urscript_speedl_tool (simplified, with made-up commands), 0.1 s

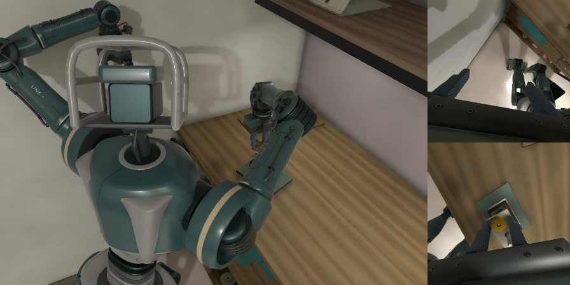R 165 791 1000, 1 100 0, 92 -1 39, 33. L -304 557 1035, 0 100 0, 79 0 -61, 110. Base. Camera 930, 0 62 78, 100 -1 0

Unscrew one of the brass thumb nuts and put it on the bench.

right: speedl(in_tool([0.000, 0.000, 0.000, 0.00, 0.00, 0.03]), a=5)
right: rq_move(208)
left: speedl(in_tool([0.000, 0.000, 0.000, 0.00, 0.00, 0.00]), a=5)
left: rq_move(0)
set_base([0.000, 0.000, 0.00])
